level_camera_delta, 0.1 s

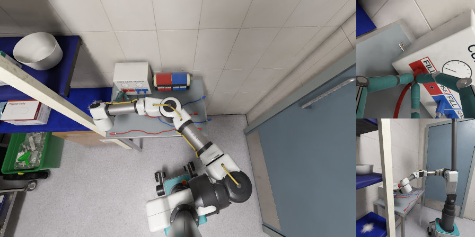R -357 876 506, 6 52 85, 88 -42 20, 6, tips 0 -10 198, 6 4 198, -9 5 199. Base. Camera 944, 0 93 36, 100 0 0

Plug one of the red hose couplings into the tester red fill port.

R503500508501500500494t500505499i495497498m507496498 B500500500
